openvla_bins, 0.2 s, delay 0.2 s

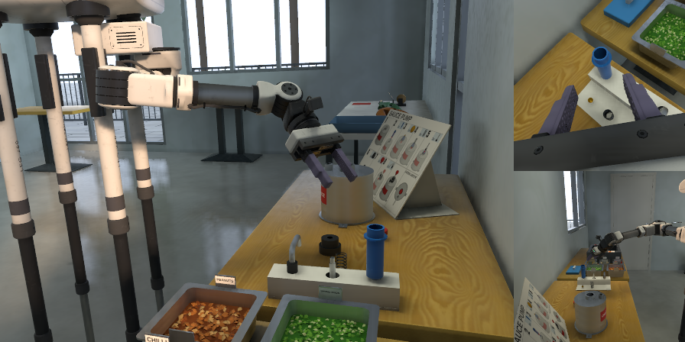R 164 14 891, 45 77 -45, -83 18 -52, 57. Base. Camera 467, -5 -97 -25

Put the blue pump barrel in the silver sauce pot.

129 133 123 125 128 125 133 128 128 128
